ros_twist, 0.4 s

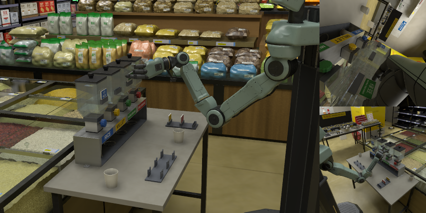R 642 -429 1047, 82 -55 -18, 55 83 0, 35, tips 18 19 149, 19 92 150, 8 54 76, -13 52 68. Base. Camera 1031 1436 1512, -26 -91 -32, -96 28 -1

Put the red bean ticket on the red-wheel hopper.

twist: {linear: {x: 0.000, y: 0.000, z: 0.000}, angular: {x: 0.00, y: 0.00, z: 0.00}}
gripper: {position: 0.048}
thumb: {thumb_x: 0.002, thumb_y: -0.020, thumb_z: 0.000}
index: {index_x: 0.000, index_y: 0.020, index_z: 0.000}
middle: {middle_x: 0.000, middle_y: -0.002, middle_z: 0.024}
ring: {ring_x: 0.000, ring_y: -0.005, ring_z: 0.020}
cmd_vel: {linear: {x: 0.000, y: 0.000}, angular: {z: 0.000}}
